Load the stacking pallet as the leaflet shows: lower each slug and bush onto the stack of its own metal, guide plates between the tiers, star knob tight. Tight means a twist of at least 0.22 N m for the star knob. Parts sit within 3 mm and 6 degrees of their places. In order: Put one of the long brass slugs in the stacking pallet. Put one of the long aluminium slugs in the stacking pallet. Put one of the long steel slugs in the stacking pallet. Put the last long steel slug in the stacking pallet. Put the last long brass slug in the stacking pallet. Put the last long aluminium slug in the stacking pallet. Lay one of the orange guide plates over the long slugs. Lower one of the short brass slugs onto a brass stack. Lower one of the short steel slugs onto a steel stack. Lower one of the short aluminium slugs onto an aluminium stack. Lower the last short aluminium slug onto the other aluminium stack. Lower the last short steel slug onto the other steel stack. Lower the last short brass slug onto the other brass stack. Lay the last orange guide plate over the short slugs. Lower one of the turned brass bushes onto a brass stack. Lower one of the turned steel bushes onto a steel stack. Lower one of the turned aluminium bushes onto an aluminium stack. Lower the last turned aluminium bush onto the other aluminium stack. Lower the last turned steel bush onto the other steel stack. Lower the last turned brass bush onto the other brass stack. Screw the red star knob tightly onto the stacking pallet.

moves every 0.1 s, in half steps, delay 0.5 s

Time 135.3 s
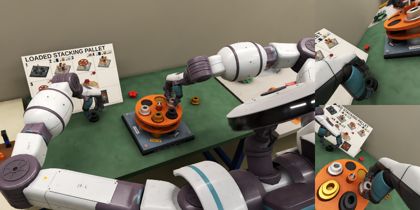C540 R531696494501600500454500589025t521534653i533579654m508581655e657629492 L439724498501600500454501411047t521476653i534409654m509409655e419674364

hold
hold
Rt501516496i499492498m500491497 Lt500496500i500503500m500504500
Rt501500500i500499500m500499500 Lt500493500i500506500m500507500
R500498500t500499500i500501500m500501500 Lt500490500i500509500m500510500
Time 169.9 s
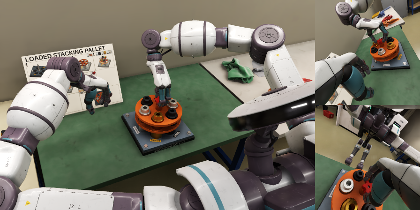C540 R517691488501600500524500403035t515526652i535581655m509583655e609618488 L452686465501600500446501416047t522475653i534409654m509408655e416661338

R488500499501542503500
R497502501500492500500t514530493
hold
Rt509531492m499482493
hold
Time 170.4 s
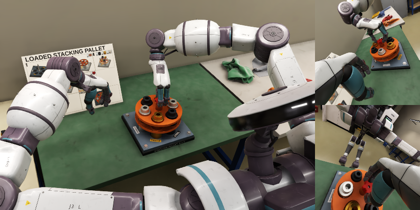C540 R518691488502600500501500400035t510527652i535579654m511585655e615615488 L452686465501600500446501416047t522475653i534409654m509408655e416661338

Rt506532492m499484494
Rt505523496i499488497m500488496
R504500505t502507499i500496499m500496499
Rt501499500i500501500m501500500
R505498503
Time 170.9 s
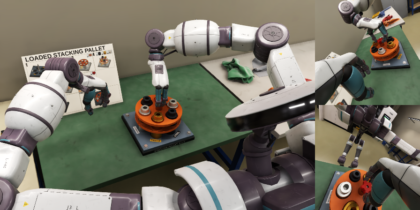C540 R516691487502600500505500400036t515525652i533580655m509582655e614616488 L451687464501600500446501416047t522475653i534409654m509408655e416661337

Rt501499500m500500499
Rt501499500i500501500m500500499
R502494504t501497500i500503500m499502499
R502486504501500503500t504495500i500510499m500508499
R503478502t505493501i500513500m500512499
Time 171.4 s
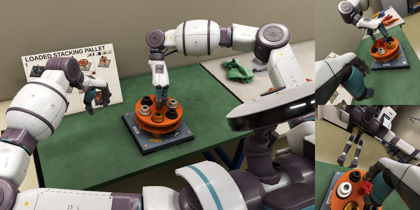C540 R517691487502600500505500400040t513523652i534582655m509585656e614616488 L451686465501600500446501416047t522475653i534409654m509408655e416661338

R509468501500496500500t505493501i500513500m500514499
R518460505500490500500t504492501i500511500m500511500e506478492
R533454512500480500500t502491500i500511500m500509500
R548452515500472500500t502490500i500511500m500508500
R560450518500468500500t501489500i500511500m500510500
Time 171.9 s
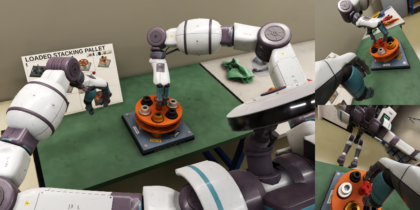C540 R517688488500600500504500400053t517518653i534591654m509593654e616615488 L452686465501600500446501416047t522475653i534409654m509408655e416661338

R563448520500464500500t501489500i500511500m500511500
R565448522499462497500t500491500i500509500m500509500
R563450520499462497500t500496500e526478491
R559454520501466498500
R554462517502470497500t500501500
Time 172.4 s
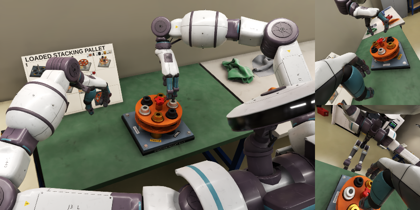C540 R527676491499600500524500403084t521505653i534609655m509609654e621610486 L451686465501600500446501416047t522475653i534409654m509408655e416661338

R544474513501476496500t500501500
R531486511499482497500e513486492
R516500506501490498500e504488493
R504506501501496498500e501496498
R500506500e497500501
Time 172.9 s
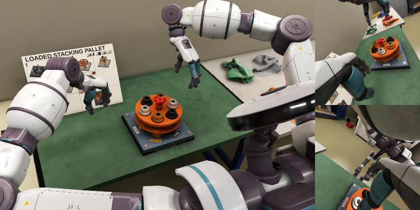C540 R544663496499600500554500416101t521497653i534618655m509618654e629606485 L451686465501600500446501416047t522475653i534409654m509408655e416661338

hold
hold
hold
R500492500t500501500i500499500m500498500
R498486499t500505500i500495500m500494500e496486492
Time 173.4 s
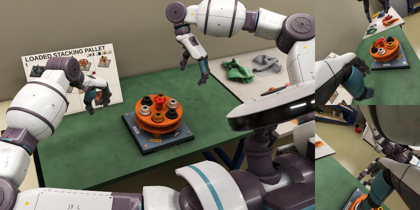C540 R548662498500600500561500421100t521498653i534618655m509618654e631604484 L451686465501600500446501416047t522475653i534409654m509408655e416661338

R486492496500498500500t500508500i500492500m500491500
R472504491500496500500t500510500i500490500m500489500
R456522487500494500500t500511500i500489500m500489500
R442538486500490500500t500510500i500490500m500495500
R428554481500488500500t500503500i500496500m500495500
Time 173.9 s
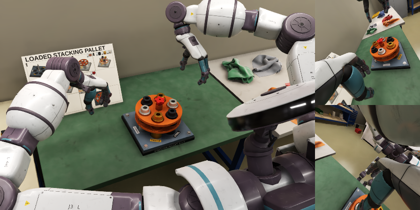C540 R548661498500600500561500421098t521498653i534617655m509617654e631604484 L451686465501600500446501416047t522475653i534409654m509408655e416661338

R421560478500488500500t500502500i500497500e421524500
R421562478500488500500t500498500i500499500m501500500e418524496
R427558480502488501500t500508500i500495500m500497500
R443552484502492501500t500500499i500499500m500499500
R460544488501494503500t500501500m500499500
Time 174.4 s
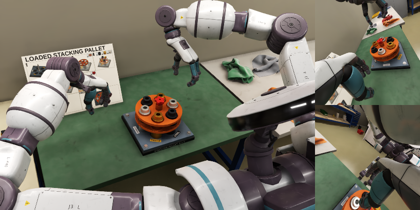C540 R535668494500600500567500425069t522513653i534602655m509603654e618606484 L452686465501600500446501416047t522475653i534409654m509408655e416661338

R480542494t500499500
R496542499
R502538501500500500500
R500526500
R500512500
